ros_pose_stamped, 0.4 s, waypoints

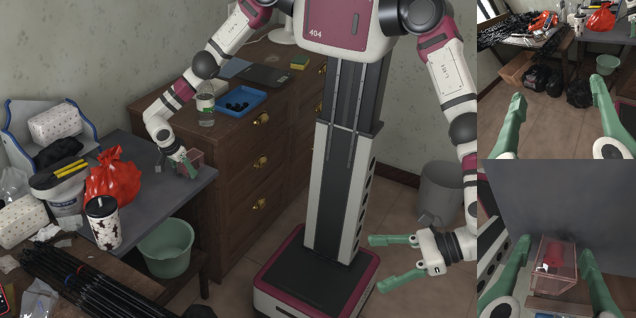R 285 -411 24, -39 4 -92, -10 -99 0, 76. L 503 320 217, 43 -80 -41, -85 -52 11, 100. Camera 1196 454 944, -67 -47 -58, -57 82 -1
right_pose: {position: {x: 0.2849, y: -0.4112, z: 0.0243}, orientation: {x: -0.979, y: 0.049, z: 0.198, w: 0.011}}
right_gripper: {position: 0.0760}
left_pose: {position: {x: 0.5027, y: 0.3199, z: 0.2168}, orientation: {x: 0.747, y: -0.385, z: 0.448, w: 0.305}}
left_gripper: {position: 0.1000}

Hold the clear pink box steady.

right_pose: {position: {x: 0.2849, y: -0.4113, z: 0.0242}, orientation: {x: -0.979, y: 0.049, z: 0.198, w: 0.011}}
right_gripper: {position: 0.0360}
left_pose: {position: {x: 0.5027, y: 0.3198, z: 0.2170}, orientation: {x: 0.747, y: -0.385, z: 0.448, w: 0.305}}
